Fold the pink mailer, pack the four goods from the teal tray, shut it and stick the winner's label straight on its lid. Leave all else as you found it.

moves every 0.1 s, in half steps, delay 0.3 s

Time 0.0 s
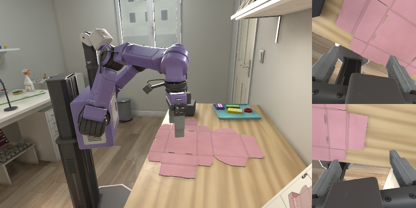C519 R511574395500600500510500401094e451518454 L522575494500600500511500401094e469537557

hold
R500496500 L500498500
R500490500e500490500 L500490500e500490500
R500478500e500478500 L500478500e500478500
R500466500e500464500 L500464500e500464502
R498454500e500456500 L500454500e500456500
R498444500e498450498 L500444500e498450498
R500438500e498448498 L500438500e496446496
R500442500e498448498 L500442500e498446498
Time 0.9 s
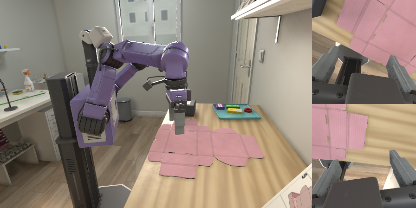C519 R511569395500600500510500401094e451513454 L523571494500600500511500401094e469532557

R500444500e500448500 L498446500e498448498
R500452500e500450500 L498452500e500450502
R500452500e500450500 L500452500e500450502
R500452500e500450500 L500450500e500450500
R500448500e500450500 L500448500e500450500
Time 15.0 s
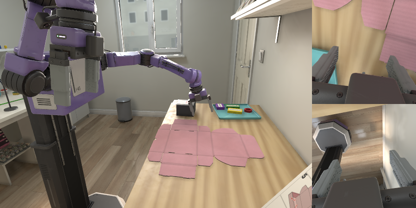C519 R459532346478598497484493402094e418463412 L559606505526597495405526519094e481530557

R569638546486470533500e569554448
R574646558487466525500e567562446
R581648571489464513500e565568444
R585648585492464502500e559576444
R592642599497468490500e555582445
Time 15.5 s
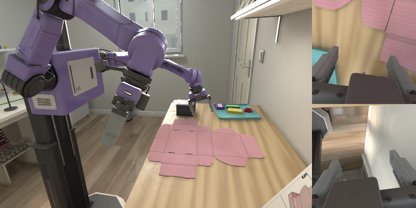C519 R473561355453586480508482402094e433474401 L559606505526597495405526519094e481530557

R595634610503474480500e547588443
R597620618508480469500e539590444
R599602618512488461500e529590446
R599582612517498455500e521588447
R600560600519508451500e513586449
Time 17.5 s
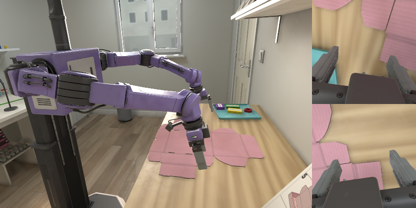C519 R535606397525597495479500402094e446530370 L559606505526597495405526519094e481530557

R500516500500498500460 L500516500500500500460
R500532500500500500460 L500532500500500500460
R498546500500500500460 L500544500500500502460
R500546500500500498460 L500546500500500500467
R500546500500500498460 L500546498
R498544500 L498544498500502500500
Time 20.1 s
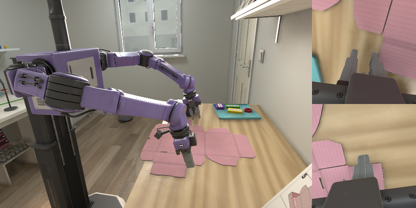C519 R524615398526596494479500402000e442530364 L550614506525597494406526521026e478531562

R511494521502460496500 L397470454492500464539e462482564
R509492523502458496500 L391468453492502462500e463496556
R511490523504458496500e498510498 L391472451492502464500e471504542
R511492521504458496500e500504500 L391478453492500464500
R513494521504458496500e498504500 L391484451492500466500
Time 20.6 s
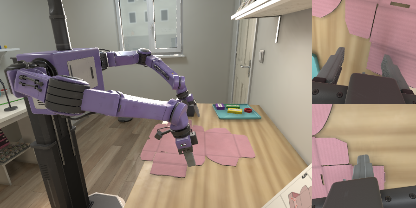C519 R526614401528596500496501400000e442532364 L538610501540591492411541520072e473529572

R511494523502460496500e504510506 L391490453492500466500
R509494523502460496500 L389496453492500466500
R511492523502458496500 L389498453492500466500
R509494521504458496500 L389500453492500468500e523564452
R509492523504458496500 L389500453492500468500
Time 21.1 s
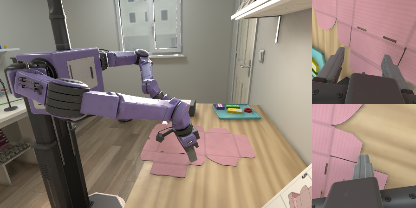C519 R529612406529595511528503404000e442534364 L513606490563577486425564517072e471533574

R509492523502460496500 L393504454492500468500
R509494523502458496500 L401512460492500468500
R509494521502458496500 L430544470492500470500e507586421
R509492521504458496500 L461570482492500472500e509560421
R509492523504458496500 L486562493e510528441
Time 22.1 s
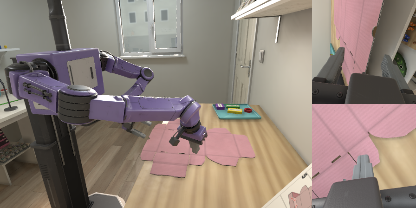C519 R533609416520593531581502441000e446540371 L481616476588544480457590510072e477558550

R509492519504458496500e516516537
R507494520504462496500
R503496514502474496500
hold
hold
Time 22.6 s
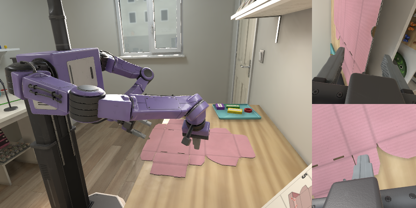C519 R535607422510591539596501473000e450543378 L481616476588544480457590509072e477558550

R500500500500500500500
hold
hold
L514500497e509484489
L528500492e521468477
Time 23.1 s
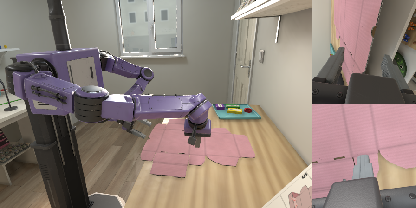C519 R535607423509591540598499479000e450543380 L481616476588544480457590509072e477558550

L537500488e528454466
L539500486e526454464
L539500488e520458471
L537500490500498500500e513470481
L524500493e505486492
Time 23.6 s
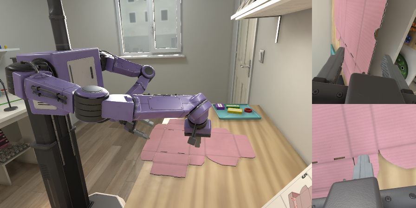C519 R535607423509591540598499479000e450543380 L486616475588544480457590509072e481551546

hold
hold
hold
L500500500500500500460
L500500500500500500460
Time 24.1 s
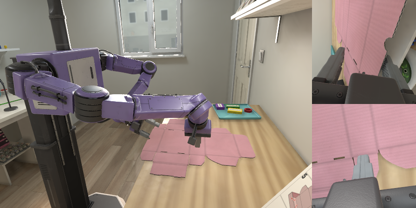C519 R535607423509591540598499479000e450543380 L492616473588544481457590509072e482548543

L500500500500500500460
L500498500500500500467
hold
hold
hold
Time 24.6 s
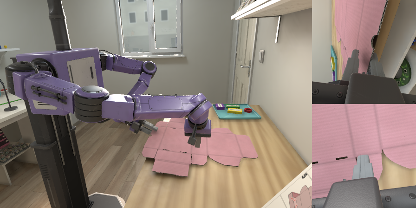C519 R535607423509591540598499479000e450543380 L492616473588543481457590509006e482548543

hold
hold
hold
L494502500502500506500
L478496497505500518500
L458488497508500532500
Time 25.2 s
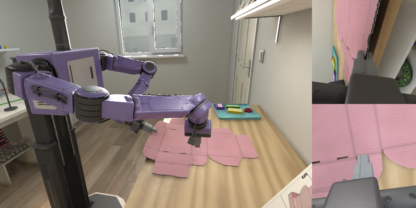C519 R535607423509591540598499479000e450543380 L492616473588542481459591509003e482548543

L441482494509500542500
L435482492511502543500
L437482492511502543500
L439484492511502543500
L439486492511502543500
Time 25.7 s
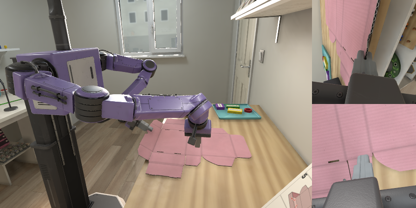C519 R535607423509591540598499479000e450543380 L483613472578561484441579512003e483544544

R500506500 L439490492511502543500e502486500
R500536500 L439492492511502545500
R500568500 L439494492511500545500
R500574500 L439494490511500545500
R502556500 L443494489511502541500
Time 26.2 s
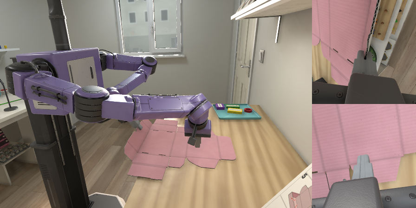C519 R535609423509591540598499478000e450544380 L470610470554583488419555518003e484540544

R502530498 L459496492508502530500e502500498
R500512500
hold
hold
L498502502
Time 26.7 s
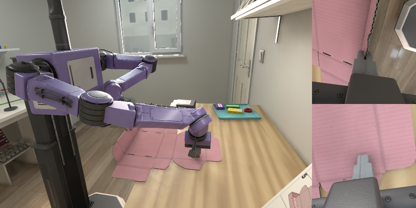C519 R535619423509591540598500479000e451548385 L460609468532595493408533520004e484538542

L500496502502502506500
L512468499505502516500
L526436496508502528500e498460534
L540412492508502536500e496448538
L551406489508502536500e496452528
Re500502500 L563410484508502532500e497454516
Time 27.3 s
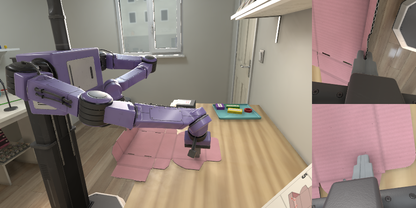C519 R535619423509591540598500479000e451548385 L460606468527596494406528520003e484535545

L573416481506502528500e498462502
Re500506502 L585426479505500524500e502468494
L595434476505500522500e503472484
L603446476505500518500e506484470
L611458473503500514500
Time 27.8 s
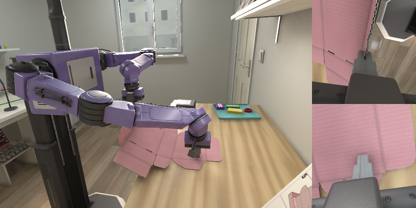C519 R535619423510591540598499478000e451548385 L472585466499600500402499522003e484525548

L615474473503500514500
L617488473503500512500e509504443
L619502473503500510500e508512433
L617516473502500506500e506518428
L613532473502500506500e501526422
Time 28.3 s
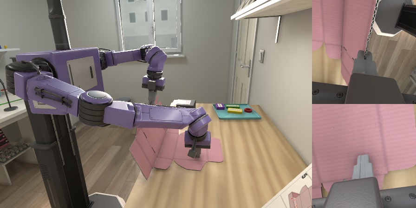C519 R535619422510591539598499478000e451548385 L493574461482598504404482522003e485522539

R502502498 L609550475502500504500e498534410
R513488483 L601570476502500504500e492544400
R522470463 L589582479502500502500e482548395
R521460443 L557568488502500502500
R508464433 L524528499
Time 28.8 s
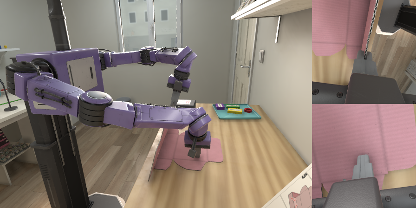C519 R535619422509591539598499479000e451549385 L518577455474596505406473521003e485526519

R494470428 L481486509
R487476425 L447456517
R485480421 L421444523502500500500
R485482423 L407448526502500506500e511466583
R486484439 L396462528505500512500e505476574
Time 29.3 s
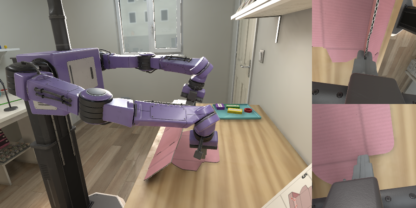C519 R537612407509591540598499479000e450545381 L523582453472596506406472521003e485528515

R489488455500502502500 L392476529505500516500e502486562
R492494472 L390498531505500518500e500500560
R495496480500506504500 L392518531505500522500
R495498486502508504500 L400542528507500524500
R493498486502510506500 L413568523508500526500
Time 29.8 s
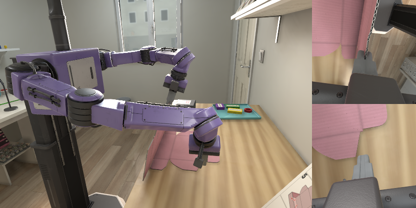C519 R535609395509591540598500478000e447543374 L503574458467594507408466521003e486523532

R493500486504512508500 L443600516508500526500e500564506
R495502486505514510500 L475622510507500522500e500580492
R497504488507518512500 L506628502507500520500e497580476
R495502490507520512500 L518618497505500518500e494574462
R488498493507522514500 L522610499505500518500e491568450
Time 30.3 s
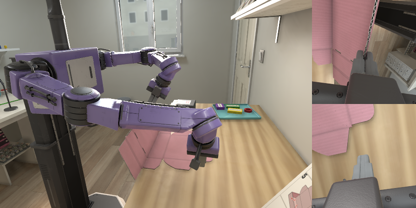C519 R533607392509591541596504471000e446543372 L483584463448585511417447519005e486531535

R486498493507524514500 L520602499505500516500e487564447
R488500495507528516500 L516572499
R490502495509530517500 L510538499
R486502497511532519500
R484500497511534519500e491510487
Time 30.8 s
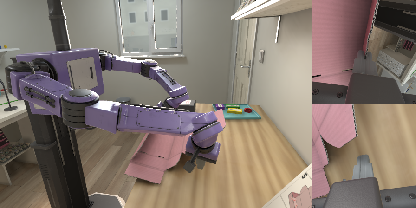C519 R531608389507589545587516454000e445543370 L487610462436575514426434517003e484546525

R484502499511534521500
R486502501511534521500
R490502501509532519500
R490502501509528515500
R490502501509528515500
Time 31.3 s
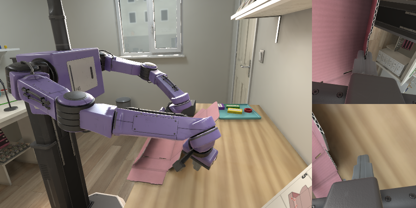C519 R528608389505586550569533435000e443544368 L488611462436576514426435517003e484546525

R488502501509530517500
R486502501509534519500
R486502503509534519500
R486504503509532519500
R490504505509530517500
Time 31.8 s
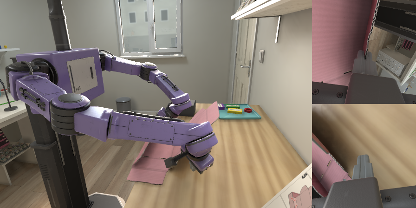C519 R525609389507583555546546424000e440544364 L488611462436576514426435517003e484546525

R494502502507520512500
hold
R498500500
hold
hold
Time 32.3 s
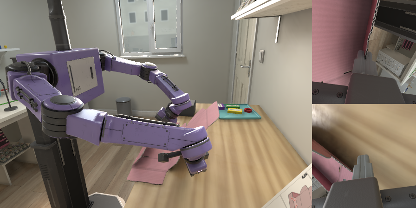C519 R523609389509581558525555420000e437544361 L488611462436576514426435517003e484546525

R496502502502508506500
R494504504507518510500
R492506504507522514500e485510491
R492506504507522514500e485510491
R493508508507520512500
R493508508507518510500
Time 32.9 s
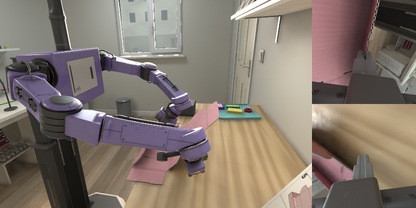C519 R522610390510580559516558420000e436544360 L488611462436576514426435517003e484546525

R493508508504516508500
R493508510504514508500
R493512514504514508500
R491518519505514510500
R491522525505518512500
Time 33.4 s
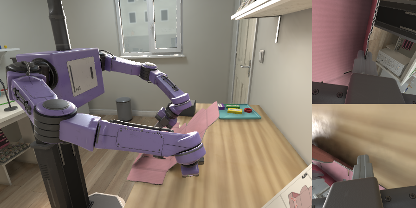C519 R521611391512578561501561421000e434546358 L488611462436576514426435517003e484546525

R490524529507520512500
R493518520504516508500
R495510510
hold
hold
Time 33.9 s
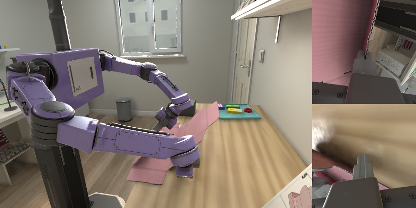C519 R519616397514577563485564425000e432547357 L488611462436576514426435517003e484546525

hold
R471508524 L496498502500500492500
R443512548500502500500 L492496502497500480500
R424494563 L488492503494500472500
R428466563500504498500e445478457 L488492503494500470500
R439462576498508492500 L490492501492502472500
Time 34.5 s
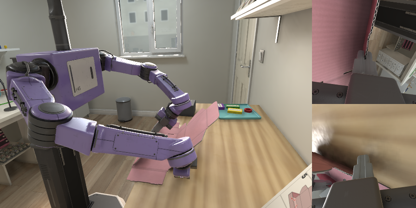C519 R514618400514577562483564425000e429546354 L488611462440579513423439517003e484546528

R457474587495514484500 L492494500492502472500
R476492594491518479500 L490496501492502472500e498496534
R492504595491518477500 L490494501494502472500e498494532
R519518589493514482500 L488494501492500472500e498496528
R545524575495510488500 L490496503492500472500e498492528
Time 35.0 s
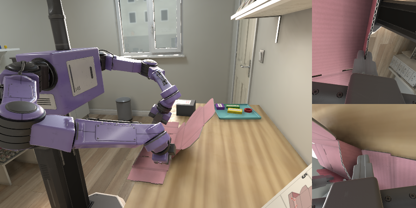C519 R503612415524577559482563425000e419541346 L485610463458590509412456520003e484543537

R545520547 L490498503494500472500e497492524
R525512522 L490498503494502472500e497494522
L486498503494502472500e497494520
R496500494500498500500 L484498503494502470500e497494518
R477498481505490510500 L486498503494502472500e497496516
